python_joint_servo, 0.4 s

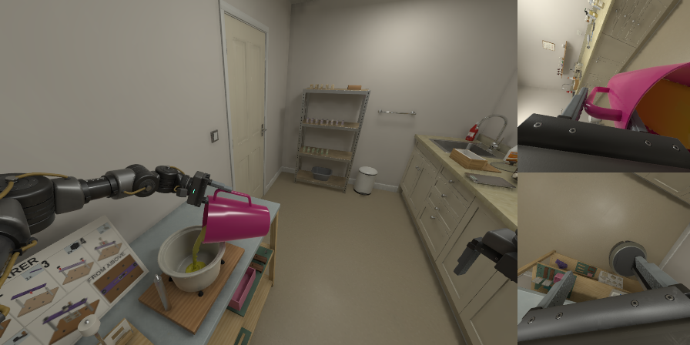R joints 143 50 -134 121 -73 27 -140, 432 -379 387, 0 0 -100, -92 -39 0, 110. L joints 97 49 -113 77 -6 49 -6, 665 239 375, 21 -91 -36, -16 33 -93, 56. Torso joints 880. Base. Head 11 27. Camera 142 18 756, 87 17 -45, 19 -98 0
right.servo_j([2.490, 0.870, -2.343, 2.112, -1.280, 0.463, -2.451])
right.gripper.move(0.110)
left.servo_j([1.700, 0.854, -1.974, 1.338, -0.103, 0.854, -0.107])
left.gripper.move(0.056)
torso.move(0.880)
base.move(0.000, 0.000, 0.000)
head.move(0.193, 0.471)

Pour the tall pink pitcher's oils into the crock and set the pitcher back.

right.servo_j([2.493, 0.873, -2.343, 2.117, -1.281, 0.462, -2.449])
left.servo_j([1.614, 0.945, -1.893, 1.361, 0.003, 0.905, -0.118])
left.gripper.move(0.046)
